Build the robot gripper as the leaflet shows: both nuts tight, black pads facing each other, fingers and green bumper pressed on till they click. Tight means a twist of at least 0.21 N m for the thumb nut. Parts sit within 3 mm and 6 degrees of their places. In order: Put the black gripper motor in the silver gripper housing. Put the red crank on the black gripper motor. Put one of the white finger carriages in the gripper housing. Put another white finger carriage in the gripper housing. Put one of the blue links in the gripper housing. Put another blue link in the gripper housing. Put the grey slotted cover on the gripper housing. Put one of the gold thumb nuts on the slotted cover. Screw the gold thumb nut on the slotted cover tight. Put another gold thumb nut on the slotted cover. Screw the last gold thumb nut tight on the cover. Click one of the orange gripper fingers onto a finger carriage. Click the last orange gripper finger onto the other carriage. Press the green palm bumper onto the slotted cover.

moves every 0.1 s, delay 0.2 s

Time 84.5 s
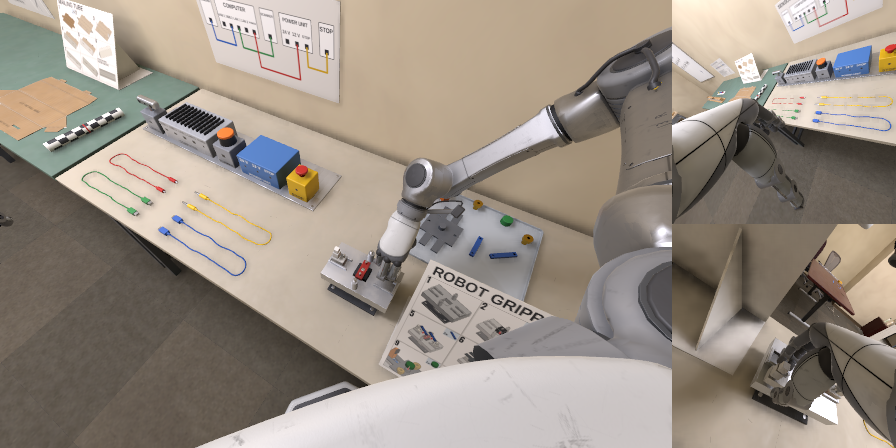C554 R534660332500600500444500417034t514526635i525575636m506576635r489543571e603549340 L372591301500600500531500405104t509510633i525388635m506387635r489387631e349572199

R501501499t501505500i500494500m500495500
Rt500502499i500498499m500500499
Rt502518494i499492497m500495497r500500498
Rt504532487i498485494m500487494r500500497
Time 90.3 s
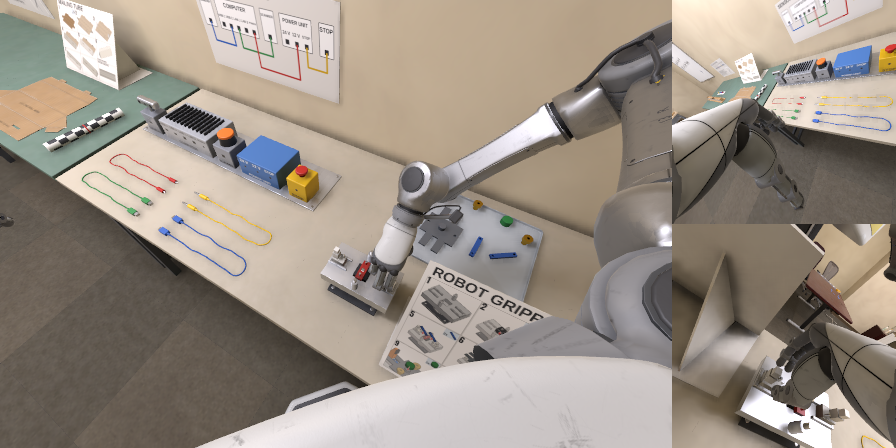C554 R529649323498600497447496415030t515528634i526574636m507574635r489544571e603543340 L372591301500600500531500405104t509510633i525388635m506387635r489387631e349572199

R515468511499497499500
R522477517499496500500
R532488526499493500500
R542496533500490500500e507494493
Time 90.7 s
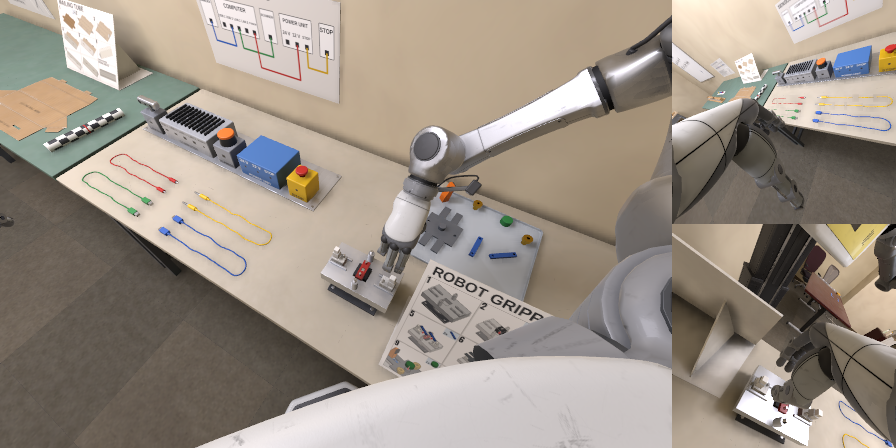C554 R535635328498600497450496413030t515528634i526574636m507574635r489544571e610533335 L372591301500600500531500405104t509510633i525388635m506387635r489387631e349573199

R550502532500488499500
R556506526500487499500
R559511515500486499500
R560515505500487499500
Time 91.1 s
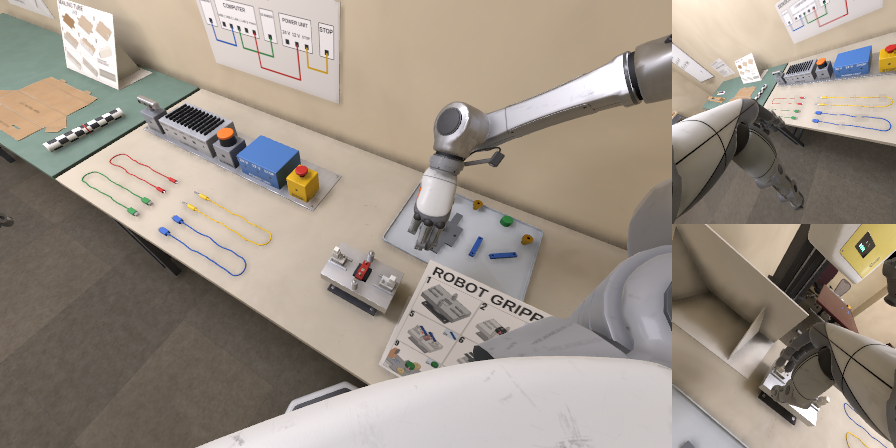C554 R554634341498600496465496407030t515528634i526574636m507574635r489544571e614532330 L372591301500600500531500405104t509510633i525388635m506387635r489387631e349572199

R555516499500489499500
R547514497500492499500
R534511498500495499500
R522508498500497499500
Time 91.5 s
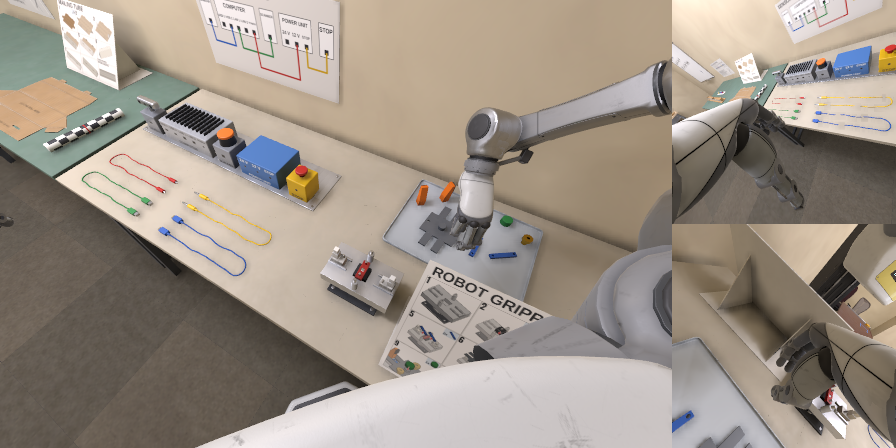C554 R576640342498600496480496402030t515528634i526574636m507574635r489544571e620534325 L372591301500600500531500405104t509510633i525388635m506387635r489387631e348572199

R512505499
R505503498
Re501504500
hold
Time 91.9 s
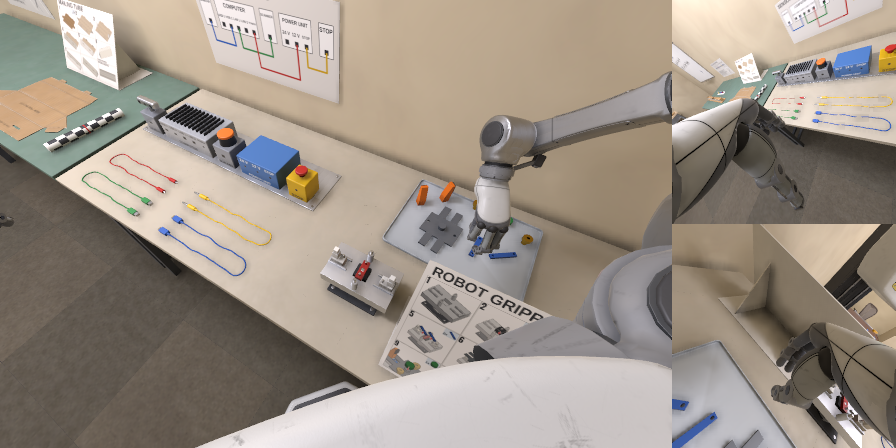C554 R583643342499600496482496402030t515528634i526574636m507574635r489544571e621535324 L372591301500600500531500405104t509510633i525388635m506387635r489387631e349572199

hold
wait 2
Rt500498501i500503501m500498499
Rt498489502i498514502m499486490
Rt496475502i496527502m499476472
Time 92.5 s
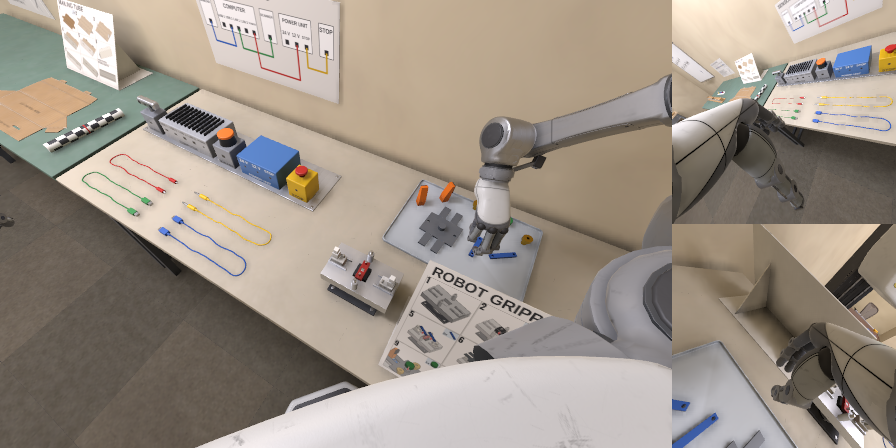C554 R583643342499600496482496402031t515527634i526575636m507574635r489544571e622536323 L372591301500600500531500405104t509510633i525388635m506387635r489387631e349573199

Rt495468499i493531499m499478457
Rt496474496i494523496m501488459
Ri495511497m501499477
Rm501499490
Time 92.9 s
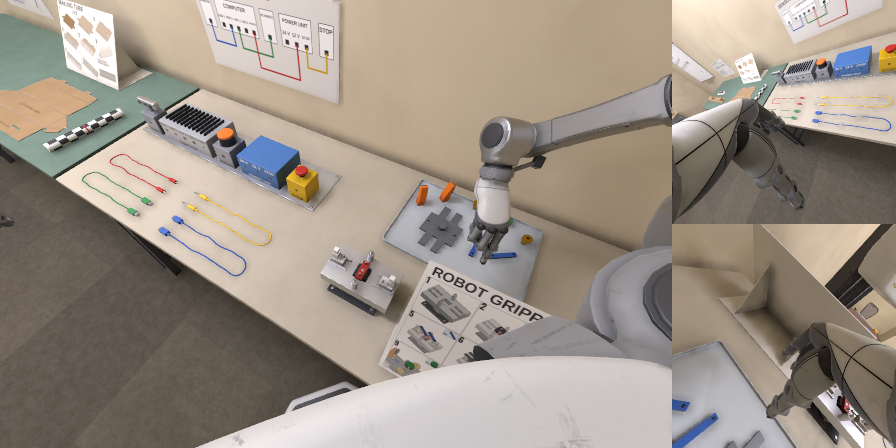C554 R583643342499600496482496402065t510496635i519607636m506547591r489544571e622536323 L372591301500600500531500405104t509510633i525388635m506387635r489387631e349573199

Rm500500496
hold
Rm500500499
R501500499t501505501i500495501
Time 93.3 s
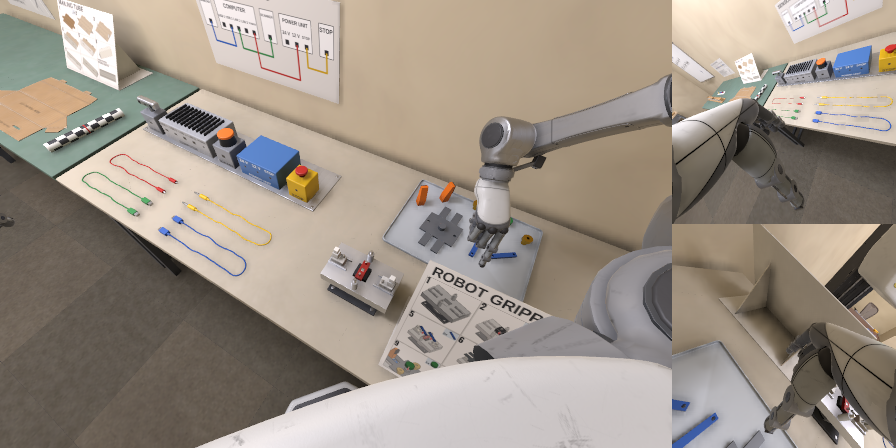C554 R583643342499600496482496402073t509490633i517612634m506547580r489544571e622536323 L372591301500600500531500405104t509510633i525388635m506387635r489387631e349573199

R505504501501499500500t501508501i499491501
R510509503501498500500t502511501i500489501
R521515506501496499500t502511500i500490500
R532520510501494499500t502511500i500490500
R542526513501491500500t502510500i500490500
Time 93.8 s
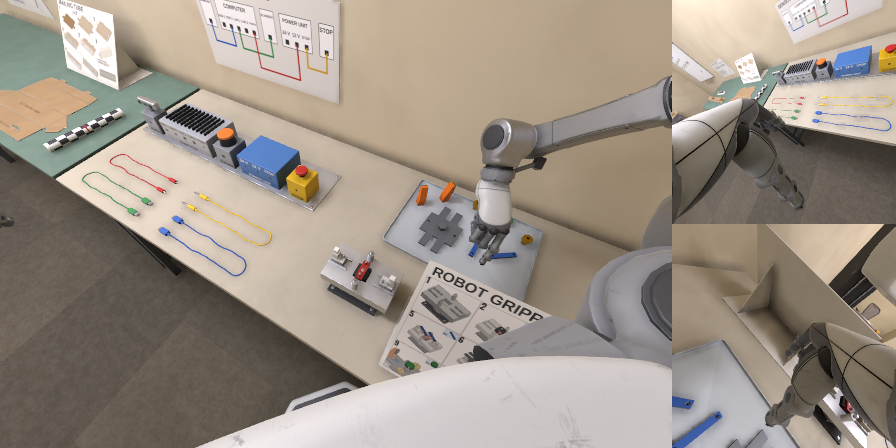C554 R586646343499600496484496401058t510500634i516601636m507547580r489544571e622538324 L372591301500600500531500405104t509510633i525388635m506387635r489387631e349573199

R546529514502489500500t502510500i500489500
R546531514503489500500t502511500i500489500
R543531514503490499500t502511501i500489500
R536529511502492499500t502509501i500489500
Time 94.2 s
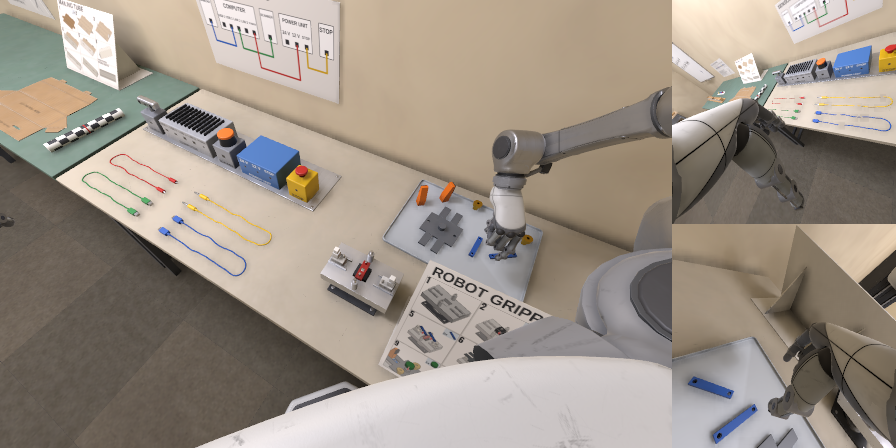C554 R603658349500600498497498400038t512513634i516588636m507547580r489544571e621545326 L372591301500600500531500405104t509510633i525388635m506387635r489387631e349573199

R527525508502494499500t501507500i500489500
R517520505t501507500i500494500
R509514502t500501500i500498500
R503508500t500508498i501489497m500500499r500500499
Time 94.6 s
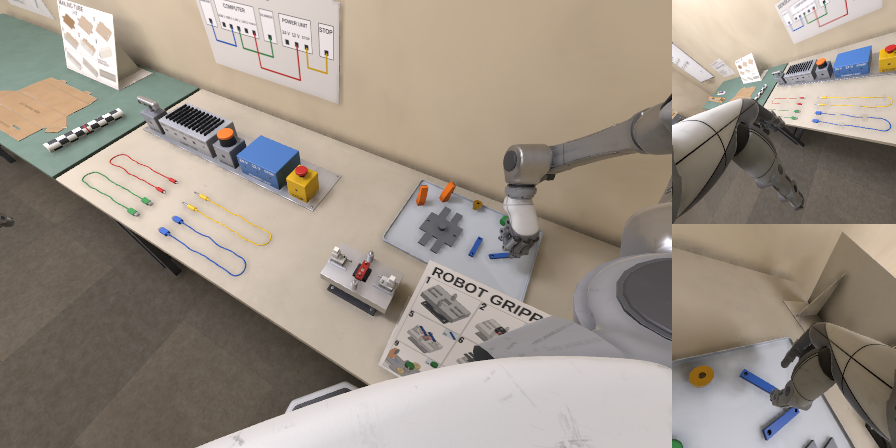C554 R617670353500600499507499400020t514524634i517574636m507547580r489544571e619555327 L372591301500600500531500405104t509510633i525388635m506387635r489387631e348573199

R501503499t500501500i499498500m499500500r500500501
Rt500503500i499500500m499500500
Rt501510498i501492498m500500499r500500499
R499499500t500500501i500501500m501500500r500500499
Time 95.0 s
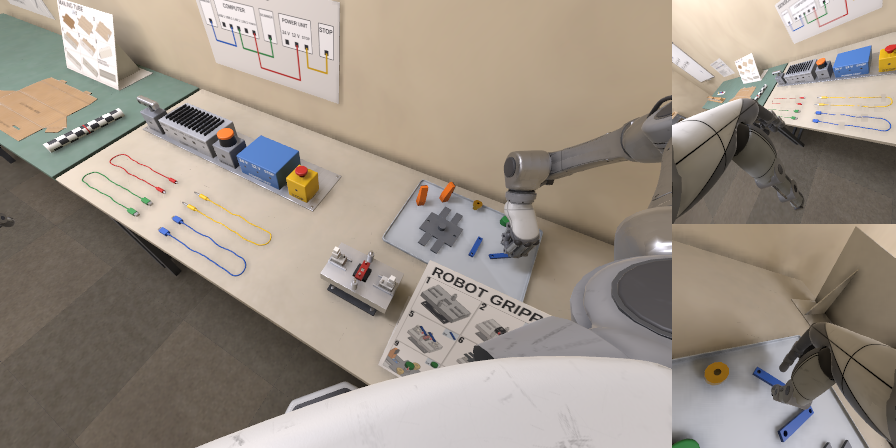C554 R619673354500600500508500400013t515529634i517569635m506547580r489543571e618557328 L372591301500600500531500405104t509510633i525388635m506387635r489387631e348573199

Rt500499501
Rt499496501m500500501r500500501
hold
hold
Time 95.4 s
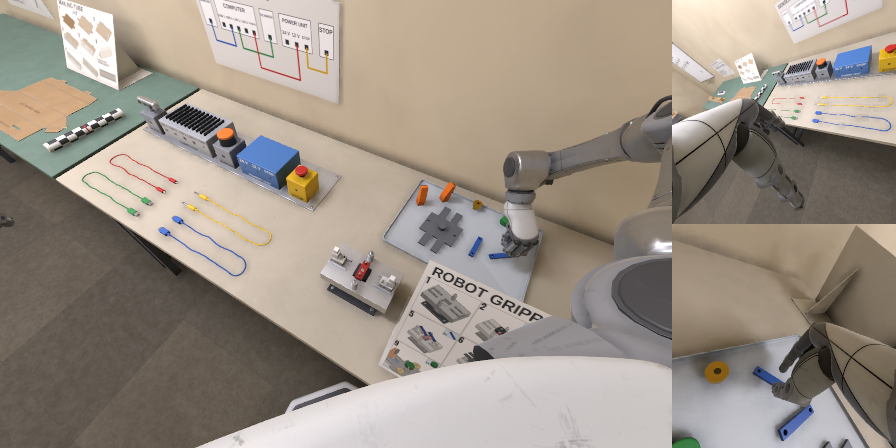C554 R619673354501600500508500400012t515530635i517569635m507547580r489544571e618557328 L372591301500600500531500405104t509510633i525388635m506387635r489387631e348573199

R499499498
hold
hold
hold
R500506499e495505504
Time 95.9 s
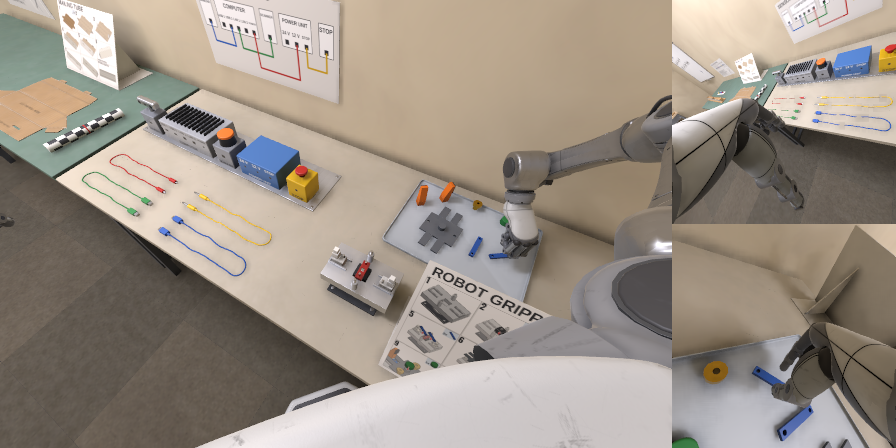C554 R618673354501600500508500400012t515530634i517570635m507547580r489544571e618557328 L372591301500600500531500405104t509510633i525388635m506387635r489387631e348573199

R500512499e493511506
R500513499
R501510499t500502500i499500500
R500506499t501505500i500496500
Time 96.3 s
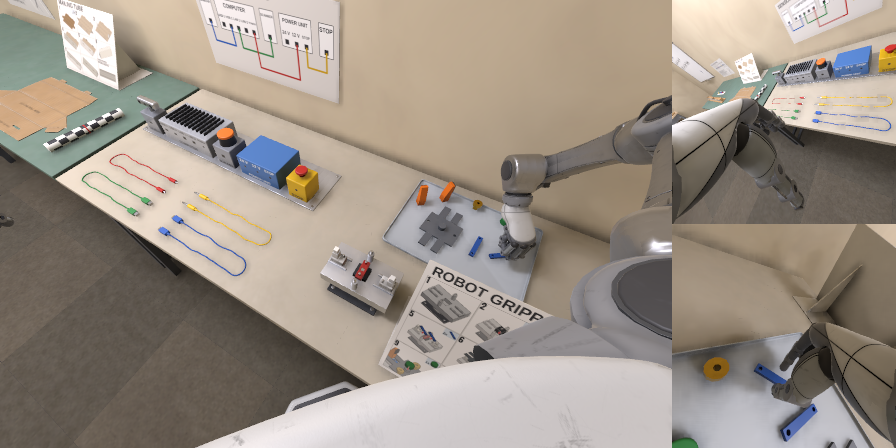C554 R618677354501600500508500400012t515530634i517570635m507547580r489544571e616559329 L372591301500600500531500405104t509510633i525388635m506387635r489387631e348572199

R500503499
Rt501505500i501496500
Rt501504500i501496500
Rt500504500i500496500
